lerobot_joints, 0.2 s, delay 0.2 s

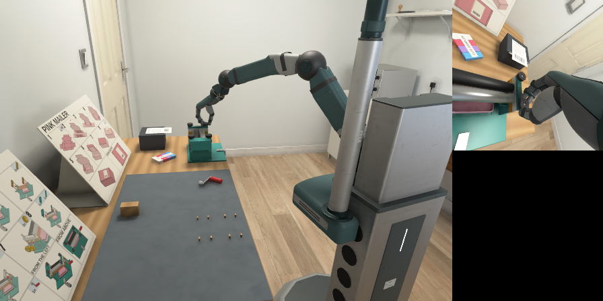R joints -32 30 79 33 -12, 619 359 117, 8 -9 -99, 75 66 0, 15, tips 11 32 123, 24 62 124, 8 62 124. Torso joints 470. Base. Camera -608 739 527, 86 -34 -39, -36 -93 1
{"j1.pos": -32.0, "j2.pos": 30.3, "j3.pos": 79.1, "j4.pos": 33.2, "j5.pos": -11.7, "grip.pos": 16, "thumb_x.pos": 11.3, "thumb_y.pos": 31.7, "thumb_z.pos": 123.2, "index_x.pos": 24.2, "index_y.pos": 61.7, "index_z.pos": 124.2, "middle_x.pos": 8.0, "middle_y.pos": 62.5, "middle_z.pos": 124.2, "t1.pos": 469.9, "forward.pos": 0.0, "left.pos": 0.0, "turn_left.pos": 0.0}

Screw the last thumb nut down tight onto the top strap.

{"j1.pos": -31.0, "j2.pos": 30.0, "j3.pos": 79.6, "j4.pos": 33.3, "j5.pos": 5.4, "grip.pos": 1, "thumb_x.pos": 21.7, "thumb_y.pos": 63.7, "thumb_z.pos": 109.0, "index_x.pos": 21.1, "index_y.pos": 48.9, "index_z.pos": 119.6, "middle_x.pos": 5.2, "middle_y.pos": 45.5, "middle_z.pos": 116.3, "t1.pos": 469.9, "forward.pos": 0.0, "left.pos": 0.0, "turn_left.pos": 0.0}
